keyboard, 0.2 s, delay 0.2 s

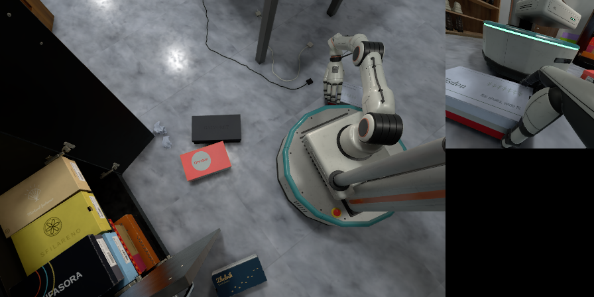R 676 1395 727, 31 88 -35, -31 -25 -91, 136, tips 20 -13 176, 31 150 176, 4 138 179, -18 136 173, -38 131 153. Base. Camera 1468, -3 97 26, 100 3 0

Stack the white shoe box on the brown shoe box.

> r22 s2 q1 x15 index -2 0 0
